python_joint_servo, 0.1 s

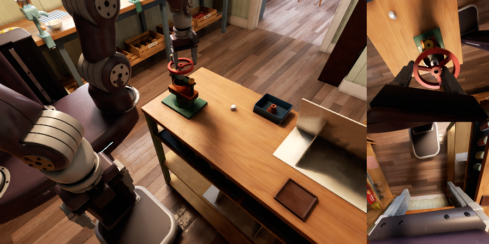R joints -38 -4 33 114 0 37 38, 286 -9 265, 0 0 -100, 0 100 0, 94. L joints 96 12 31 102 0 35 52, 21 539 224, 0 0 -100, -52 -85 0, 68. Torso joints 858. Base. Camera 535 -3 693, -48 46 -75, 75 66 -7
right.servo_j([-0.668, -0.070, 0.570, 1.989, 0.001, 0.653, 0.667])
right.gripper.move(0.094)
left.servo_j([1.680, 0.202, 0.546, 1.779, -0.004, 0.610, 0.912])
left.gripper.move(0.068)
torso.move(0.858)
base.move(0.000, 0.000, 0.000)

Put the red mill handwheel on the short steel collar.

left.servo_j([1.678, 0.203, 0.547, 1.779, -0.006, 0.609, 0.916])
left.gripper.move(0.058)
